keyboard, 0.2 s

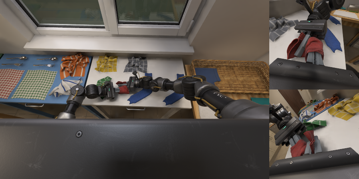R -109 714 385, -96 27 7, 14 26 95, 5. L -87 716 341, 86 44 25, 22 13 -97, 3. Base. Head 0 64. Camera 1539, 0 90 44, 100 0 0

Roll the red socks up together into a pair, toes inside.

-
